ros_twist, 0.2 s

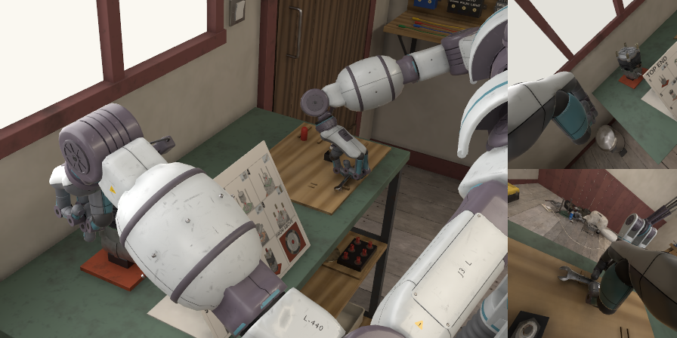R 402 -478 16, -7 2 -100, -93 36 7, 0, tips 24 43 133, 28 69 134, 9 54 88. L 678 474 401, 0 0 -100, -87 50 0, 0, tips 29 -55 100, 26 -61 154, 8 -55 93. Base. Camera 178 1207 1038, 25 -82 -51, -95 -31 3

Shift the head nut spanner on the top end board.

right_twist: {linear: {x: 0.000, y: 0.000, z: 0.000}, angular: {x: 0.00, y: 0.00, z: 0.00}}
right_gripper: {position: 0.001}
right_thumb: {thumb_x: -0.002, thumb_y: -0.007, thumb_z: 0.001}
right_index: {index_x: 0.000, index_y: 0.008, index_z: 0.003}
right_middle: {middle_x: 0.000, middle_y: 0.000, middle_z: 0.000}
left_twist: {linear: {x: 0.000, y: 0.000, z: 0.000}, angular: {x: 0.00, y: 0.00, z: 0.00}}
left_gripper: {position: 0.000}
left_thumb: {thumb_x: 0.000, thumb_y: 0.000, thumb_z: 0.000}
left_index: {index_x: 0.000, index_y: 0.000, index_z: 0.000}
left_middle: {middle_x: 0.000, middle_y: 0.000, middle_z: 0.000}
cmd_vel: {linear: {x: 0.000, y: 0.000}, angular: {z: 0.00}}
